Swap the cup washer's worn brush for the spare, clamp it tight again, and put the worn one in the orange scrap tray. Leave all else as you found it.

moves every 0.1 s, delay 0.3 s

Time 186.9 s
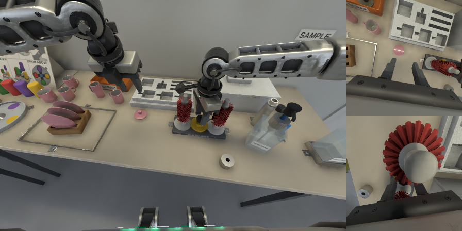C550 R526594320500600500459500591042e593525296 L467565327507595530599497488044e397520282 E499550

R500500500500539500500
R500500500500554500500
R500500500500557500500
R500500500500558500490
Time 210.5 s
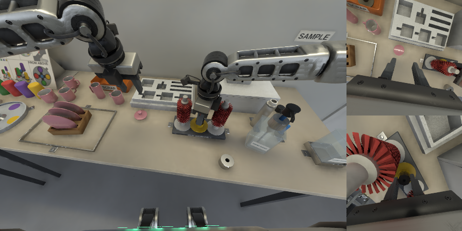C550 R527596320500600500556500583031e593526296 L467566327507595530599497488044e397520282 E499550

R500500500500451501500e499497500
R500500500500445500500
R500500500500445500500
R500500500500449500500
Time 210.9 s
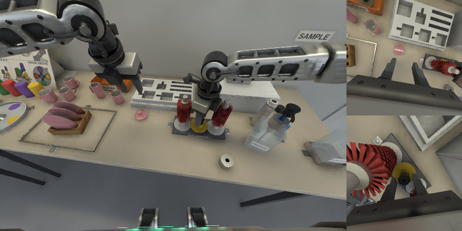C550 R527596320500600500539500592042e593526296 L467566327507595530599497488044e397520282 E499550

R500501500500461500500
R500501500500478500481
R500500500500507500500
R500500500500533500500
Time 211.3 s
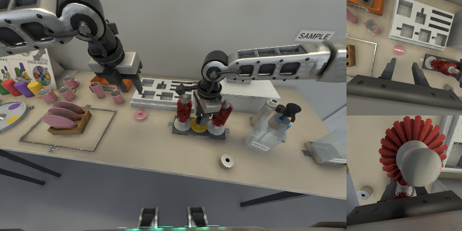C550 R527596320500600500465500593042e593526296 L467565327507595530599497488044e397520282 E499550

R500500500500549500500
R500500500500555500500e500498500
R500500500500555501490
R500500500500551501500
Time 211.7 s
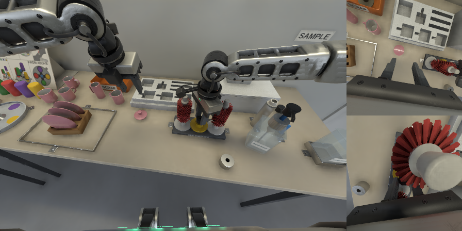C550 R526596320500600500484500599030e593526296 L467565327507595530599497488044e397520282 E499550

R500500500500540500500
R500500500500524500512
R500500500500495500500
R500500500500467500500e500498500
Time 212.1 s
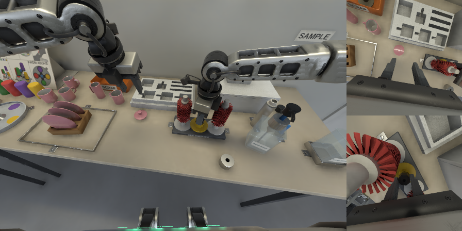C550 R526596320500600500560500580030e593526296 L467565327507595530599497488044e397520282 E499550

R500500500500451500500
R500500500500446500500
R500501500500445500500
R500500500500448500500
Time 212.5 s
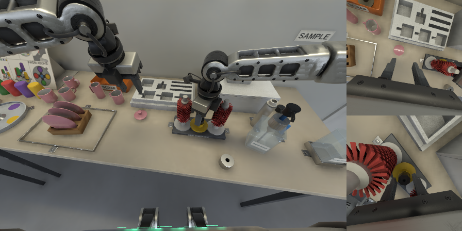C550 R527596320500600500538500592042e593526296 L467566327507595530599497488044e397520282 E499550

R500500500500461500500e500498500
R500501500500478500481
R500500500500507500500
R500500500500533500500
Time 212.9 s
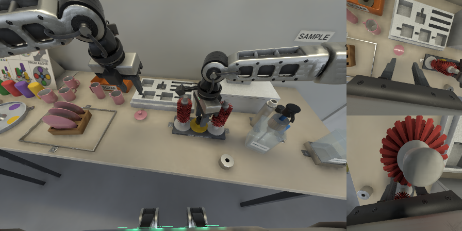C550 R526597320500600500464500593042e593526296 L467566327507595530599497488044e397520282 E499550

R500500500500549500500
R500500500500555500500e500499500
R500500500500556500500
R500500500500553500500
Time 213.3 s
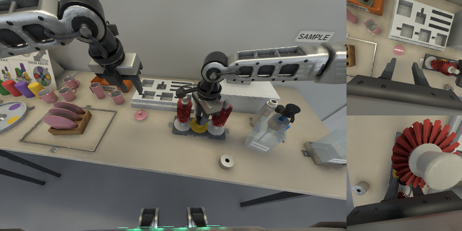C550 R526597320500600500483500599029e593527296 L467566327507595530599497488044e397520282 E499550

R500500500500541500500
R500500500500527500500
R500500500500513500500
hold
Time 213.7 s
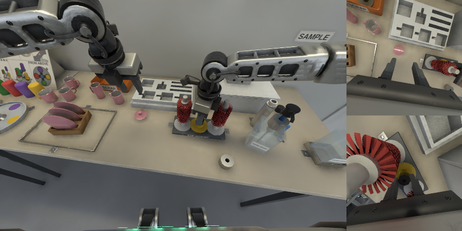C550 R526597320500600500556500583031e593527296 L467566327507595530599497488044e397520282 E499550

hold
R500500500500502500513
hold
hold
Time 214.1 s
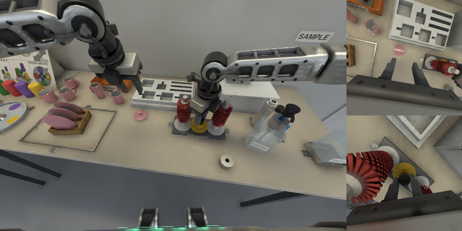C550 R526597320500600500568500573029e593527296 L467566327507595530599497488044e397520282 E499550

hold
R500500500500496500500e499496500
R500500500500477500500
R500500500500457500500
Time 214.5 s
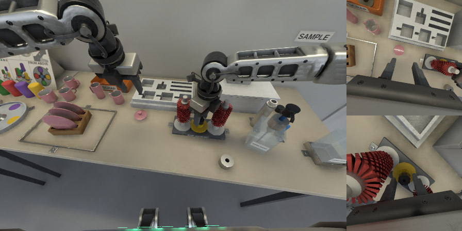C550 R526597320500600500569500572042e593527296 L467566327507595530599497488044e397520282 E499550

R500500500500448500500
R500501500500448500500
R500500500500459500500
R500500501500472500500
